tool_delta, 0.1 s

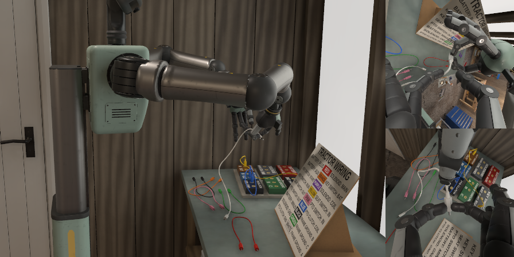R 254 328 1562, -17 77 61, 78 -27 56, 5, tips 0 -14 129, 23 79 145, 0 9 130, -23 78 145. L 219 290 1598, 30 64 -71, 18 -76 -62, 21, tips 0 20 144, 23 -103 129, 0 -18 146, -23 -102 130. Base. Camera 606, 0 19 98, 100 -1 0

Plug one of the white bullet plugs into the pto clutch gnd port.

R500500500500500500495t500504498i500500500m500493496r500501500 L501500503500500500501t500500500i500500500m500500500r500498498 B500500500
